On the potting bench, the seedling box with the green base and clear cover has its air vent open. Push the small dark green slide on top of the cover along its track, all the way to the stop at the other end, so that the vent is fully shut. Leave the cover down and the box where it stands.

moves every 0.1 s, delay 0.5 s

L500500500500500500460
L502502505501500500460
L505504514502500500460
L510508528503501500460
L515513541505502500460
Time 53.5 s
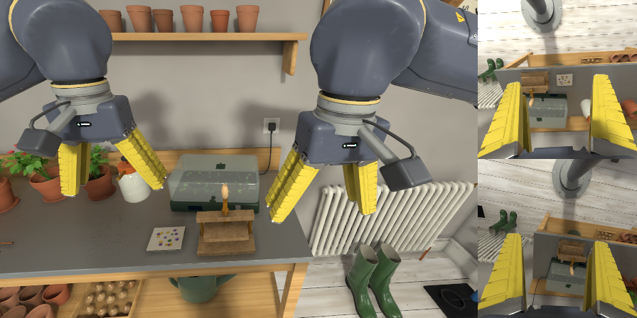C531 R532559309500600500401500489110e615522319 L449557323500600500401500489110e370533318

L518516549506502500460
L519517552507501500460e519507517
L519517553508501500460e520509517
L519517553508502500460e520509517
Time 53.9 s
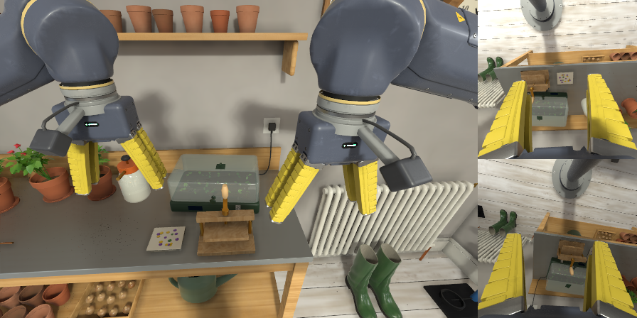C531 R532559309500600500401500489110e615522319 L450558326500600502401500489091e371533319

L519518552508502500468e520509516
L519518552508502500500e521510516
L519518552508502500500e522511516
L519519553508502500500e523512516
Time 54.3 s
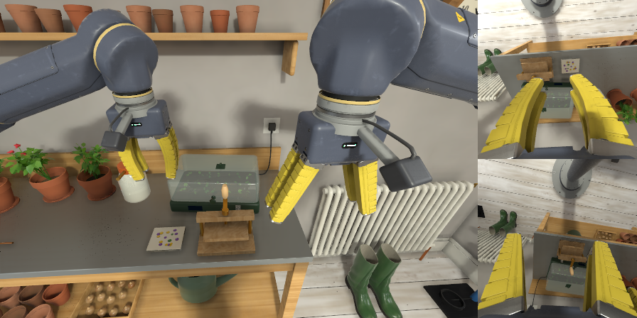C531 R532559309500600500401500489110e615522319 L458565346500600509400501491039e377534324

L519519552508502500500e524513515
L518520551508502500500
L519520551508502500500e524507512
L519520552508502500500
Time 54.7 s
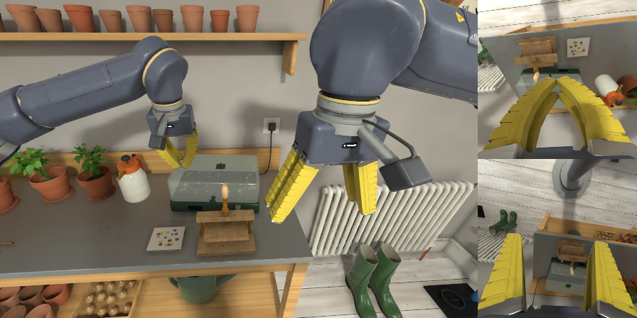C531 R532559309500600500401500489110e615522319 L466572368500598518400501494000e386538331

L519520551508502500500e527505511
L518522551508501500500e527508511
L518522550508501500500
L519524550508502500500e531513511
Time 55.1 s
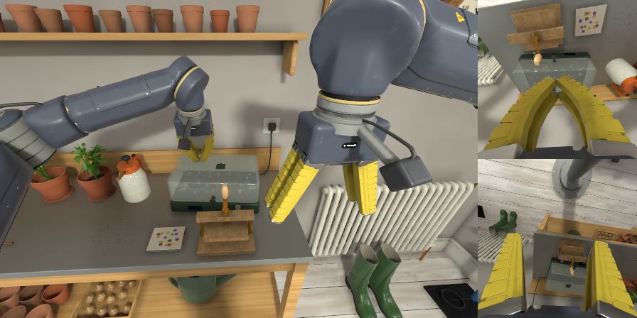C531 R532559309500600500401500489110e615522319 L473580389500596527400501497000e396543337

L519525549508502500500e532512510
L518525549508502500500
L516524544507502500500
L514523538507502500500
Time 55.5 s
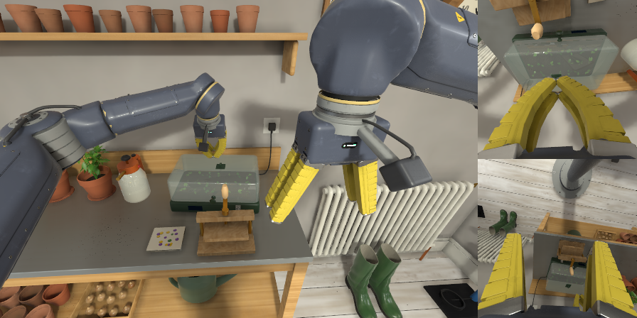C531 R532559309500600500401500489110e615522319 L481589410500593536400500499000e407545342

L511517528
L507511518504501499500
L504506510
L501503504502500500500
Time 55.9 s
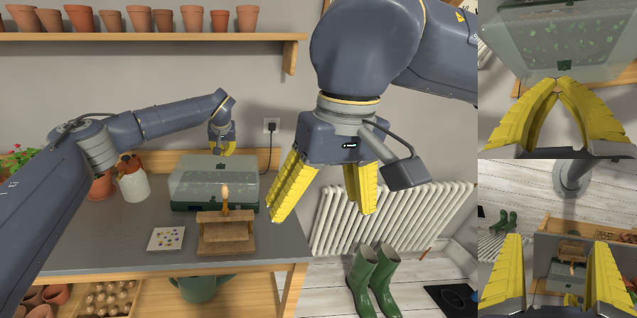C531 R532559309500600500401500489110e615522319 L488599430501590544400500502000e421550347

L501500501
hold
hold
L500502501
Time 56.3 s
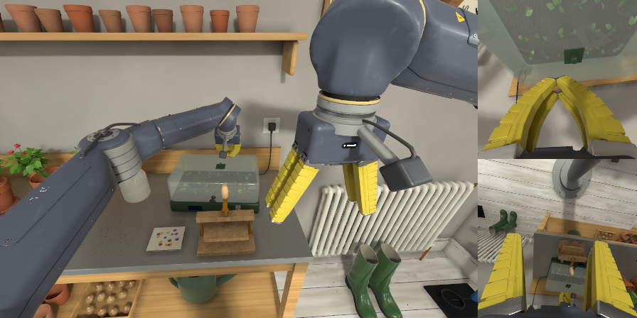C531 R532559309500600500401500489110e615522319 L492606440502587549400500503000e432556348

L500505501
L500510501
L499514502
L499517502
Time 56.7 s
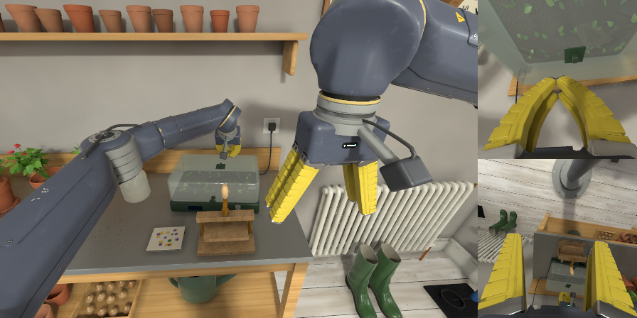C531 R532559309500600500401500489110e615522319 L492606441501587550400500503000e433557348

L498518502
L495515502
L491511502
L486507501
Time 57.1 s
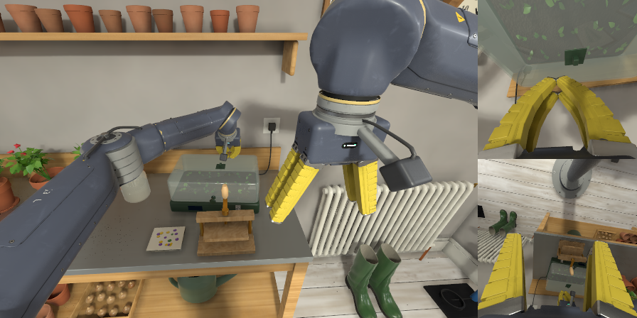C531 R532559309500600500401500489110e615522319 L492609441501587550400500503000e433558349

L484503500
L482501501
L483500501
L483500501
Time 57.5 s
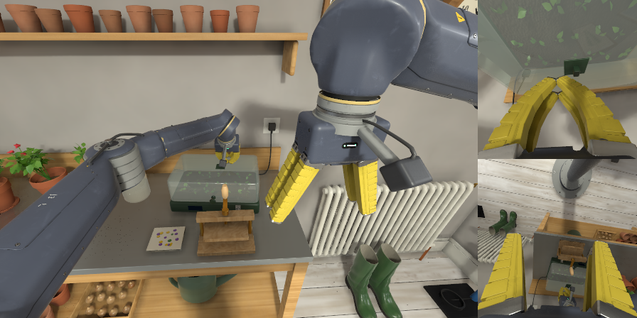C531 R532559309500600500401500489110e615522319 L491615442501587550400500503000e433562348

L486500500
L489500500
L493500500
hold
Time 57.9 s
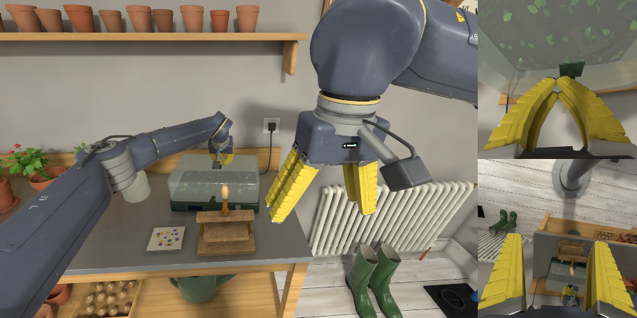C531 R532559309500600500401500489110e615522319 L484616443501587550400500503000e428563348

hold
L499500501
L504500500
L509499500501501500500
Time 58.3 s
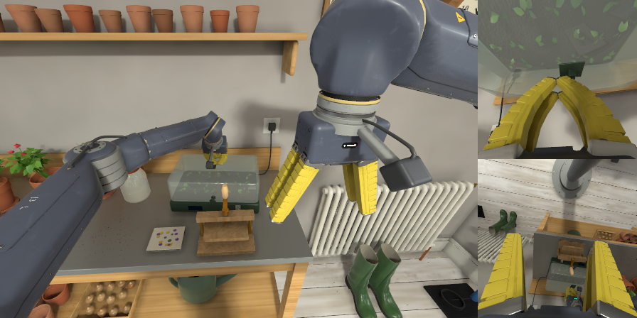C531 R532559309500600500401500489110e615522319 L479616443502587550400500503000e423563347

L514493499
L514485498500500500540
L511473495500500500540
L507465490500500500540
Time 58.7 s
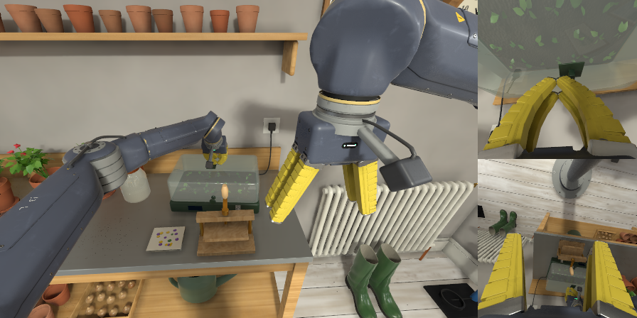C531 R532559309500600500401500489110e615522319 L479616443502587550400500503000e423563347

L503458480500500500540
L500458470499500500540
L498462461499500500540
L498469457499500500540e472479491
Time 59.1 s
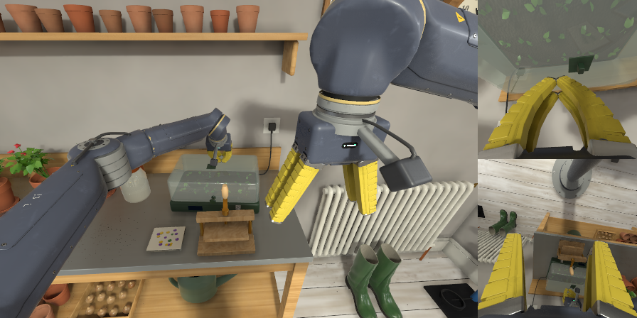C531 R532559309500600500401500489110e615522319 L484612442502586550400500504000e425561348

L499479461499500500540
L499488470499500500540
L499495483499500500540
L499499494499500500527
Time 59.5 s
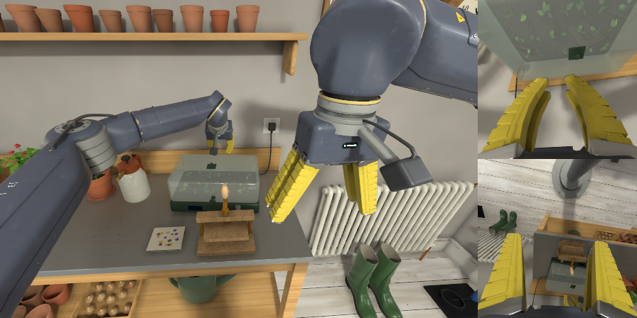C531 R532559309500600500401500489110e615522319 L485596433502586551400500504035e420550346

hold
L501501500
hold
hold
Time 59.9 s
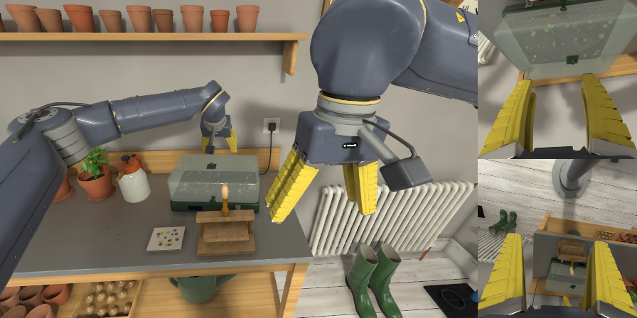C531 R532559309500600500401500489110e615522319 L485587418502586551400500504089e411543343

hold
hold
hold
hold
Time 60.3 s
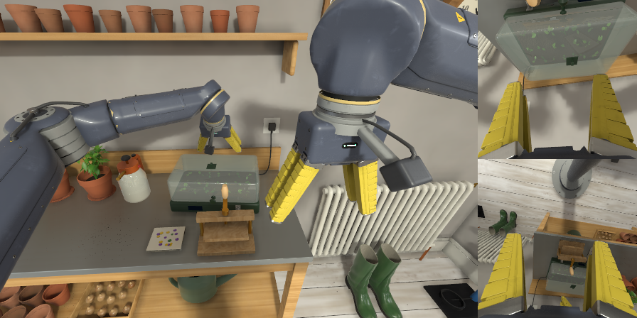C531 R532559309500600500401500489110e615522319 L484587418502586550400500504110e410543343

hold
hold
hold
hold
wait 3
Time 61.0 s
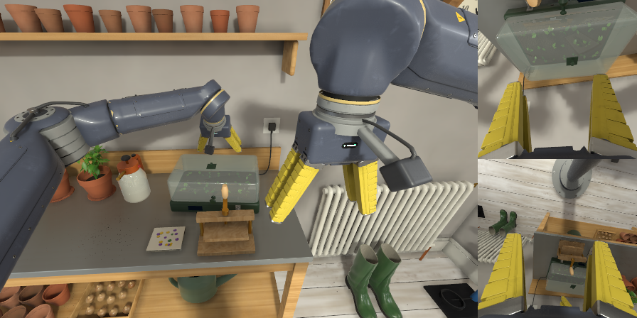C531 R532559309500600500401500489110e615522319 L484587418502586550400500504110e410542343

hold
hold
hold
hold
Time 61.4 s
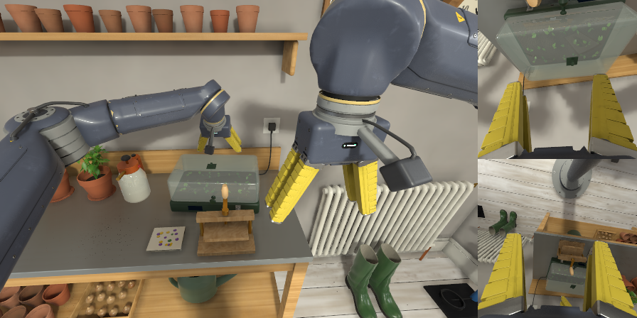C531 R532559309500600500401500489110e615522319 L484588418502586550400500504110e410542343

done
